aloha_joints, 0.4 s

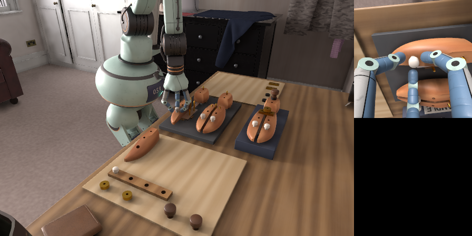R joints 32 24 135 25 18 -112, 265 -168 72, 0 7 -100, 57 82 6, 29, tips 0 -22 146, 20 11 146, -19 11 146. Torso joints 281. Base. Camera 698 -959 538, -42 76 -49, 88 48 0
[0.567, 0.425, 2.364, 0.435, 0.306, -1.947, 0.21, 0.000, -0.022, 0.146, 0.020, 0.011, 0.146, -0.019, 0.011, 0.146, 0.281, 0.000, 0.000, 0.000]

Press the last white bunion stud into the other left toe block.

[0.601, 0.374, 2.345, 0.360, 0.377, -1.901, 0.21, 0.000, -0.023, 0.147, 0.021, 0.012, 0.146, -0.020, 0.012, 0.146, 0.281, 0.000, 0.000, 0.000]
